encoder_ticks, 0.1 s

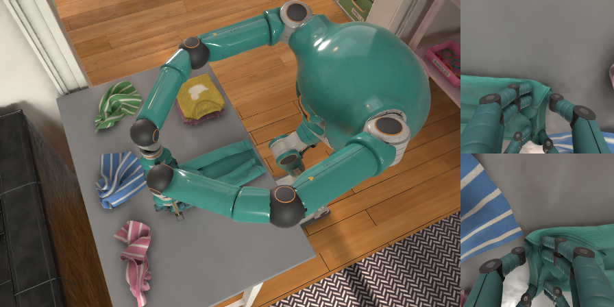R joints 118 34 -74 57 93 -87 -131, 633 -23 719, -5 9 -99, -100 0 5, 13, tips 0 -15 146, 12 15 146, -12 14 146. L joints 124 43 -91 64 -72 78 45, 633 77 719, -6 -10 -99, 100 0 -7, 14, tips 0 16 145, 12 -16 146, -12 -15 147. Torso joints 274. Base. Camera 662 507 1740, -21 -45 -87, -91 41 2
3389,2431,1211,2701,3102,1056,561,13,0,-15,146,12,15,146,-12,14,146,3462,2541,1015,2774,1226,2938,2566,14,0,16,145,12,-16,146,-12,-15,147,274,0,0,2048

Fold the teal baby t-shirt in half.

3385,2437,1211,2716,3100,1059,570,5,0,-10,146,12,13,147,-12,9,146,3460,2545,1014,2785,1225,2935,2571,5,0,11,145,12,-12,147,-12,-10,147,274,0,0,2048
